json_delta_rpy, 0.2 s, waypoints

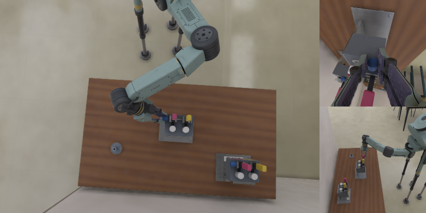R 762 -103 173, 28 55 -78, -96 19 -21, 20. Base. Camera 825 -119 1146, -12 2 -99, 13 99 0

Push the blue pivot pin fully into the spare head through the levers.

{"arm": {"position": {"x": 1.6, "y": 11.9, "z": -2.0}, "rotation": {"roll": -0.8, "pitch": -0.4, "yaw": 0.2}, "grip": 0.00}, "base": {"forward": 0.2, "left": 0.2, "turn_left": 0.0}}
